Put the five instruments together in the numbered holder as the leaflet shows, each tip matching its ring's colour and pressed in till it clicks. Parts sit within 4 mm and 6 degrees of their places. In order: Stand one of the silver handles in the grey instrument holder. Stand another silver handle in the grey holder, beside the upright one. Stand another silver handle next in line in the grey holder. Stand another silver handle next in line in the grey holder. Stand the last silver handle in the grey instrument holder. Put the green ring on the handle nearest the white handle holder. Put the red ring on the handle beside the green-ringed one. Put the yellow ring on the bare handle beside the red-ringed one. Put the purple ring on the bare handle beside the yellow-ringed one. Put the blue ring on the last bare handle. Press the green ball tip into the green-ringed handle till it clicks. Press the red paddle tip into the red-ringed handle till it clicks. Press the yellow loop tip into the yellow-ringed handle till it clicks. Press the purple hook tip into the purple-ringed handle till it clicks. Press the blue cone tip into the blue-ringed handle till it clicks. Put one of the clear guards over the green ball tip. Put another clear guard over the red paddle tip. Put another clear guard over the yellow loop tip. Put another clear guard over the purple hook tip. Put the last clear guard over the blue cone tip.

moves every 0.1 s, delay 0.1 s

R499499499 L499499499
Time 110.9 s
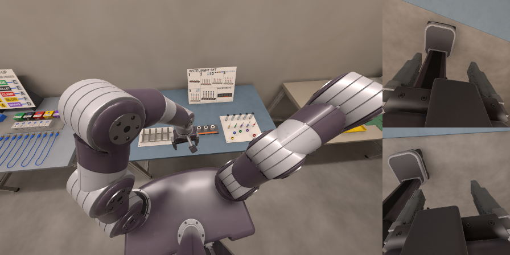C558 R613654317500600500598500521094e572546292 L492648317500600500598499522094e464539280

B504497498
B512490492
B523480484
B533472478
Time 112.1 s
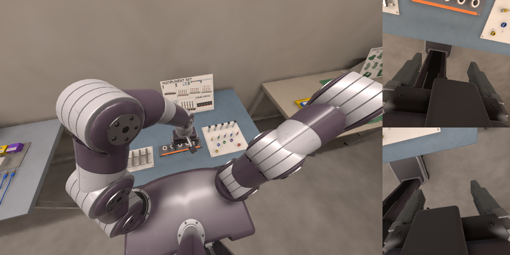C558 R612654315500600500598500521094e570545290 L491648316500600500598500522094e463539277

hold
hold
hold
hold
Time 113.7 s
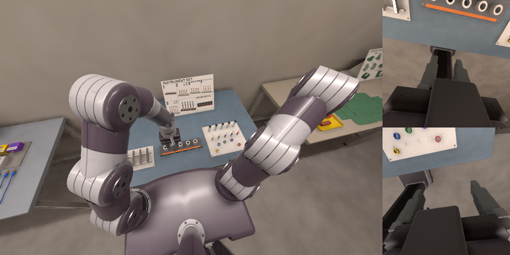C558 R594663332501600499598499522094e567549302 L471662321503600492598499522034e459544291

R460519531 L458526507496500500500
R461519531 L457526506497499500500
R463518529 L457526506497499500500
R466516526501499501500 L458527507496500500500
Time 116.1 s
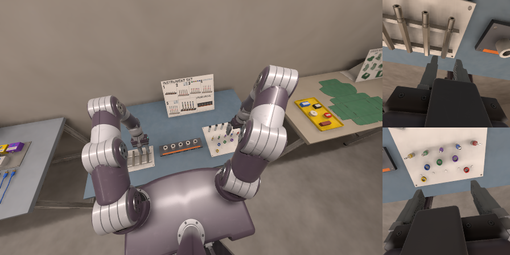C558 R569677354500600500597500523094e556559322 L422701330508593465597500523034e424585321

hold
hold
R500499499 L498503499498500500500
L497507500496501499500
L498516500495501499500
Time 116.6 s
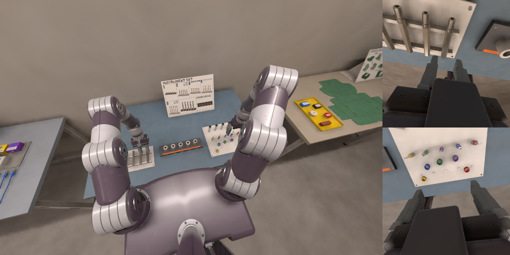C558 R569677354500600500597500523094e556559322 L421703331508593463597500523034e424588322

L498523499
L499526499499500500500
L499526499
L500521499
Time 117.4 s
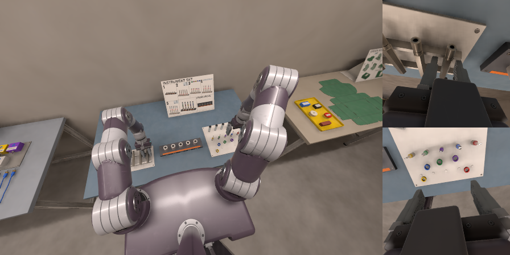C558 R569677354500600500597500523094e556559322 L421718331509591459598500522034e423604325

L500499499500500500466
hold
hold
hold
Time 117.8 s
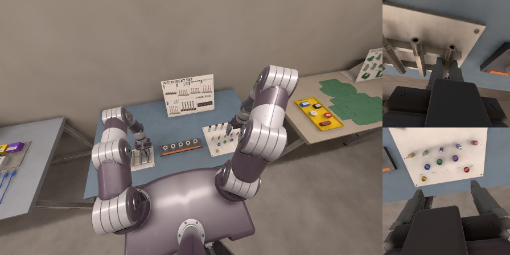C558 R569677354500600500597500523094e556559322 L421718331509591459598500522015e423604325

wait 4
L499499498
hold
hold
hold
L500493499501500500500
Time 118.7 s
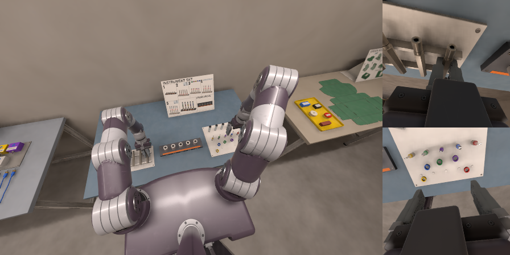C558 R569677354500600500597500523094e556559322 L421718330509591459598500522015e423604325

L501486500503501500500
L506480503508502500500
L513477505512503500500
L519478507515505501500
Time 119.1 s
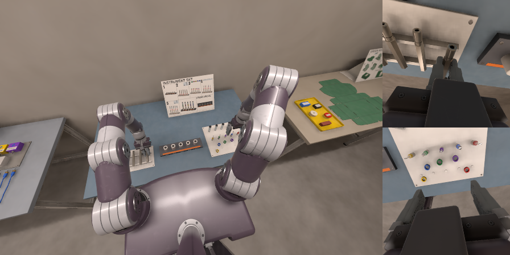C558 R569677354500600500597500523094e556559322 L423712332508594467598499520015e424596324

L523480508516505501500
L524481509517505502500
L524482509517505503500
L525484509516505503500
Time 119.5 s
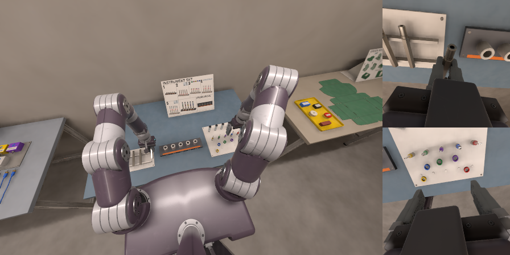C558 R569677354500600500597500523094e556559322 L432704336503600491599498511015e432581321

L525485510516504503500
L527488510517504502500
L530490510517504501500
L534492512517505498500
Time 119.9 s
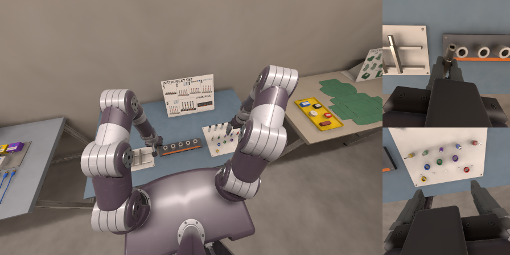C558 R569677354500600500597500523094e556559322 L444698340499599517600500505015e443574317

L536495511517505496500
L537496511517506495500
L536497511517507495500
L537497510516507495500
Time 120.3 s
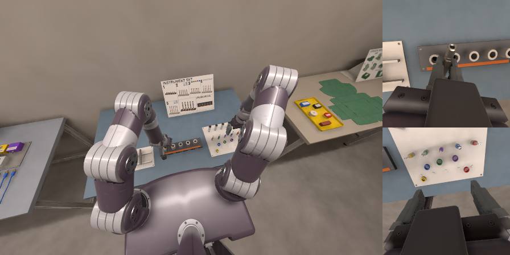C558 R568677354500600500597500523094e556559322 L460696345506591541600495496015e454574315

L537496510516507494500
L537495510516508494500
L537496510516508495500
L538496511517507497500
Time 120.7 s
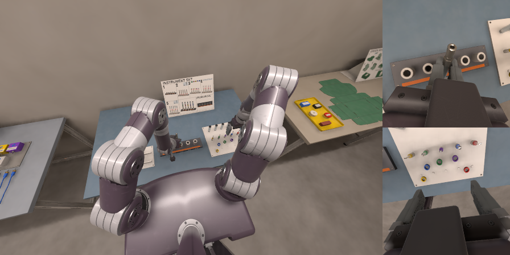C558 R568677354500600500597500523094e556559322 L477694350518578560598490483015e464579313

L538495511518506498500
L537495510518505499500
L537496510518504499500
L534498509517503500500
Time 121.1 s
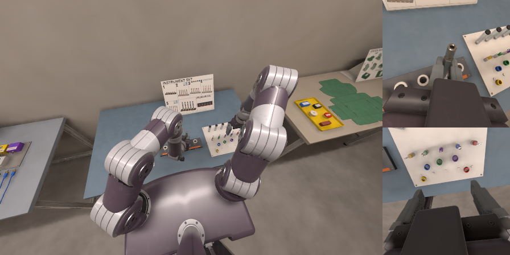C558 R568677354500600500597500523094e556559322 L494692355525559577596494473015e477588310

L530500507515502501500
L521503505511501501500
L512506503507500500500
L505505501
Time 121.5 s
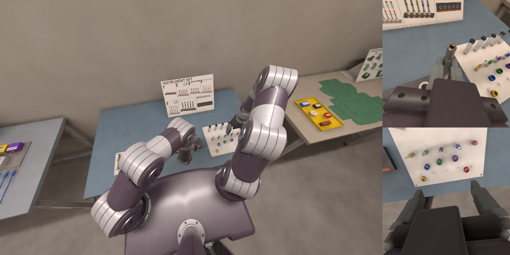C558 R568677354500600500597500523094e555559322 L505693358527543586596500470015e487598306

hold
hold
hold
L500503497
L501507495
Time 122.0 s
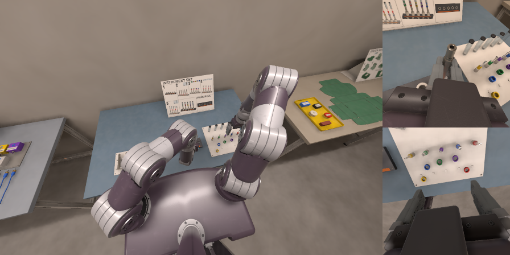C558 R568677354500600500597500523094e556559322 L506694358527542587596500471015e489601306

L501508496
L500509498
L499513499
L499517499
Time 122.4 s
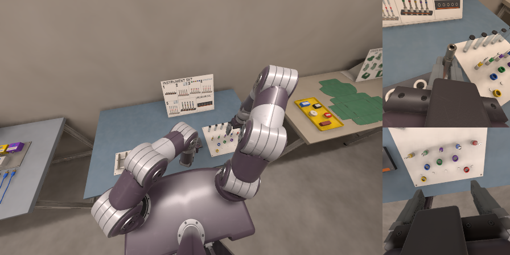C558 R568677354500600500597500523094e555559322 L507698357526542587596500471015e490605305

L499517499
L499513498
L499507498
hold
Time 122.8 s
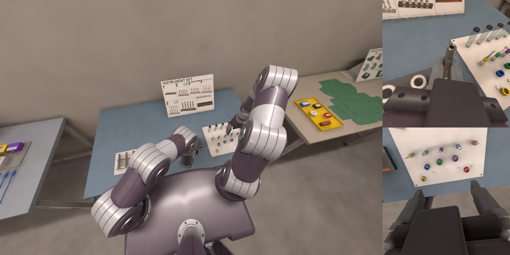C558 R568677354500600500597500523094e555559322 L507705357526542587596500471015e490613306

hold
L499500499500500499519
hold
L499499499500500500500
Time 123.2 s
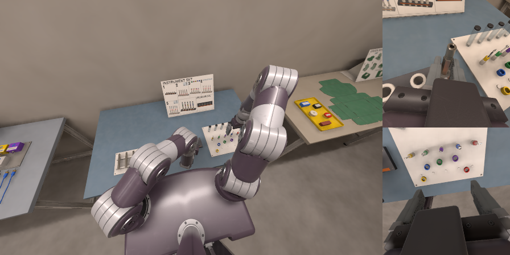C558 R568677354500600500597500523094e556559322 L506706357527542587596500471034e490613306

L500498499
hold
hold
hold
L498496495498501500500
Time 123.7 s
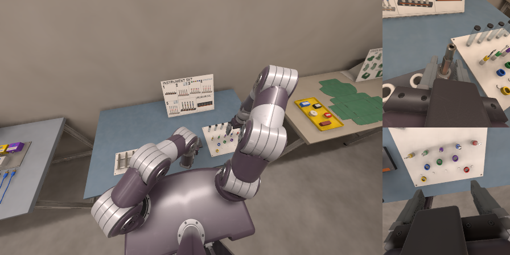C558 R568677354500600500597500523094e555559322 L507706357527542587596500471034e490613306

L496492489495502501500
L493487479491502501500
L488483473487502501500
L477486475484501501500
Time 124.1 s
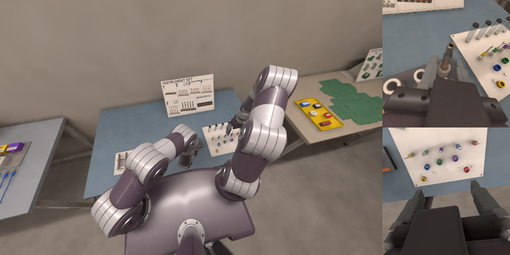C558 R568677354500600500597500523094e555559322 L505703352528549583595498469034e489606305

L466492480482499500500
L459498486482496500500
L454501490482493502500
L452502491483491503500
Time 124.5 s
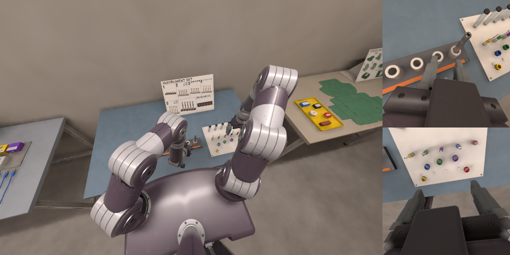C558 R568677354500600500597500523094e556559322 L492699344526568568595492471034e479591309

L452502491484491504500
L453502491484490505500
L452501491484490506500
L453501491484491506500
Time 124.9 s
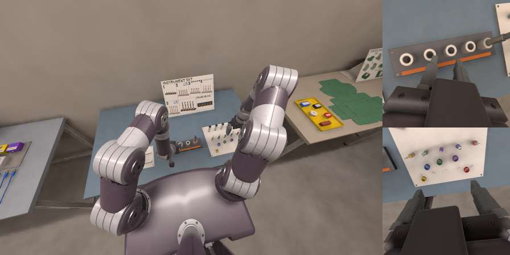C558 R568677354500600500597500523094e556559322 L471700341514584552599492487034e463582314

L453501491483491505500
L453501490483492505500
L453501490483492504500
L454501490482493502500
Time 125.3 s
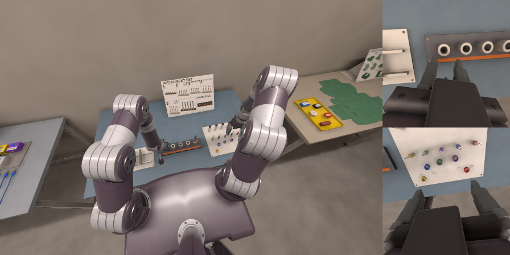C558 R568677354500600500597500523094e556559322 L451701337502595531600498500034e449577315

L455500490482494501500
L461500492485494499500
L466500492487495498500
L467501490487495497500
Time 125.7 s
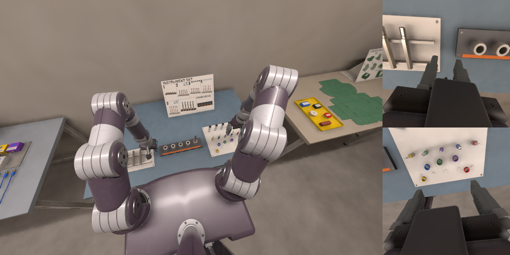C558 R569677354500600500597500523094e556559322 L433701334499600506599500510034e435576316

L463502491485495497500
L460505491483494497500
L463510491483494498500
L471513492484496499500
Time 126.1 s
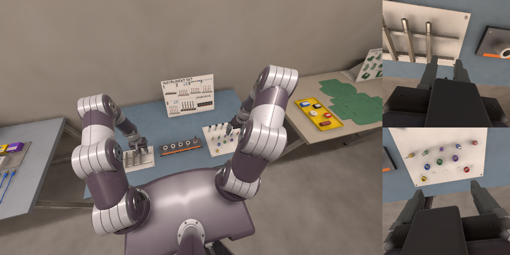C558 R568677354500600500597500523094e556559322 L417702331506599484598497518034e421581317

L482513494488498500500
L492510496492499501500
L498505498
hold
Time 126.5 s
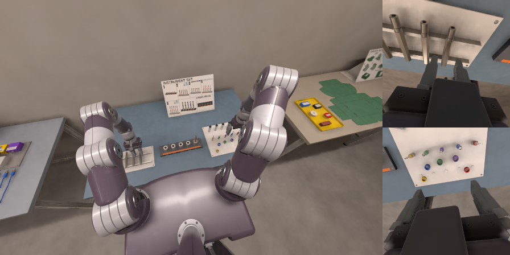C558 R569677354500600500597500523094e556559322 L409708328508594466597500523034e415591319

hold
hold
L499504499498500499500
L499509499497500499500
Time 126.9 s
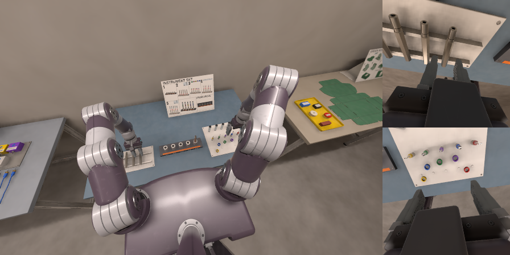C558 R569677354500600500597500523094e556559322 L409708328507594465597501523034e415592320

L500515499496500499500
L500520498496500499500
L500518498
L500512499
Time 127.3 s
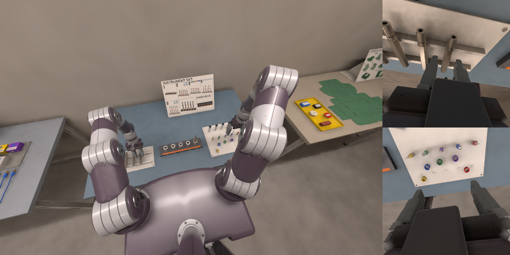C558 R569677354500600500597500523094e556559322 L409715328509591460597500523034e415601321

L500506499
hold
hold
L500499499500500500466
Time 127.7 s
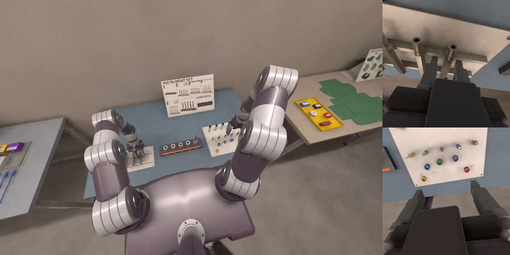C558 R569677354500600500597500523094e556559322 L409718328509591460597500523034e415604322

hold
hold
hold
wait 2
L500494499501501500500
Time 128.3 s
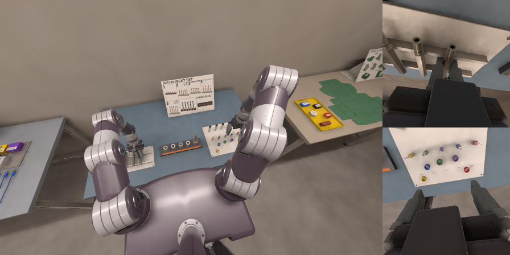C558 R569677354500600500597500523094e556559322 L409718328509591459597500523015e415604322

L501487500503501500500
L507480503508502500500
L514476505513503499500
L519477506515504500500
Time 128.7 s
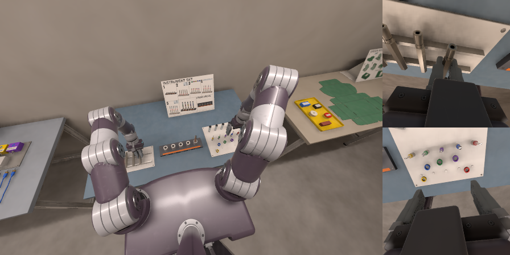C558 R569677354500600500597500523094e556559322 L410713329508593465598499521015e416597321

L523480508516505501500
L524482509516505503500
L524482509516505504500
L525483509517505504500
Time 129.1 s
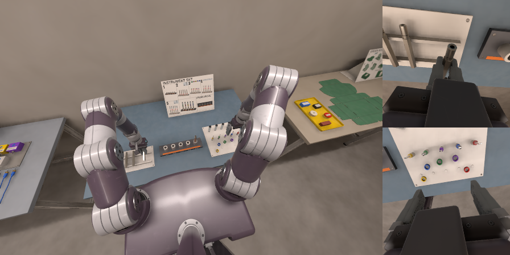C558 R569677354500600500597500523094e556559322 L420705332504599488599497513015e423582318

L526485509517505504500
L527488509517504504500
L530490510517504503500
L534493512517504500500
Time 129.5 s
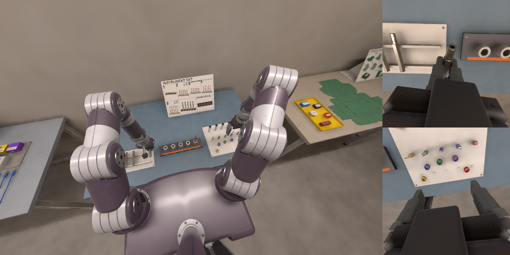C558 R569677354500600500597500523094e556559322 L431699336497599514600502506015e434574314

L535496511517504498500
L536496511518505497500
L535496510517506496500
L536496510517507495500
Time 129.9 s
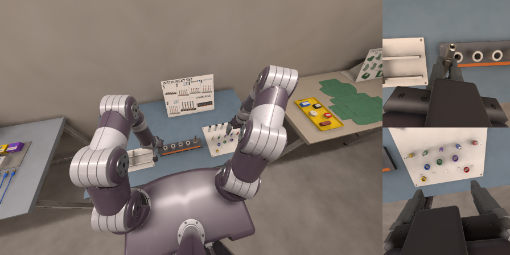C558 R568677354500600500597500523094e556559322 L446696341499592539600501500015e446574311

L536496509516507494500
L536496509516508494500e519516503
L536496510516508494500e521519505
Re500501501 L536496509516508495500e523521501
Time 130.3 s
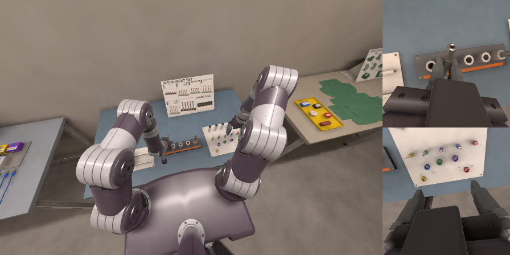C558 R568677354500600500597500523094e556559322 L462695346511580560599495489015e455580311

L537496509517507496500
L538496509517507497500
L537496509517506498500
L535498509517505499500
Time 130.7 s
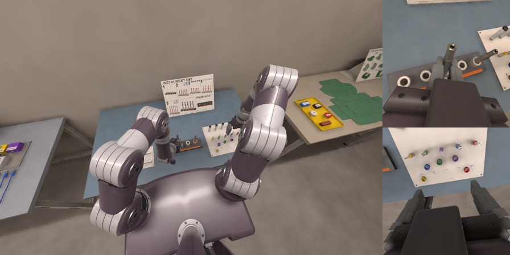C558 R568677354500600500597500523094e556559322 L478693350522562575597494477015e467588310

L532501507516504500500
L522504504511502500500
L512505502506501499500
L505504501
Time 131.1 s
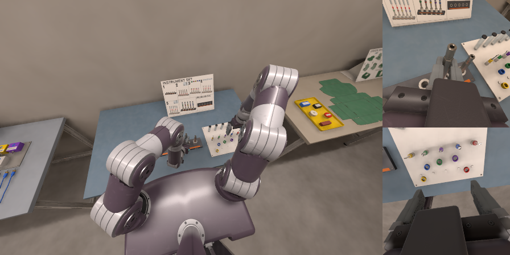C558 R568677354500600500597500523094e555559322 L492693353526544586596500471015e478599307

hold
L500500499500500500500
hold
hold
